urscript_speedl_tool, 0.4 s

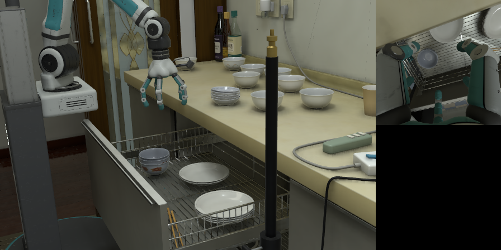R -94 401 1593, 6 100 -2, -74 3 -68, 124, tips 0 -70 146, 66 -22 147, 41 57 147, -41 56 146, -67 -21 147. Base. Camera 695, -1 30 96, 100 5 0

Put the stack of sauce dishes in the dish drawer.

speedl(in_tool([0.133, -0.165, -0.107, 0.03, 0.05, -0.32]), a=5)
rq_move(55)
set_thumb([0.000, 0.000, 0.000])
set_index([0.000, 0.000, 0.000])
set_middle([0.000, 0.000, 0.000])
set_ring([0.000, 0.000, 0.000])
set_little([0.000, 0.000, 0.000])
set_base([0.000, 0.000, 0.000])
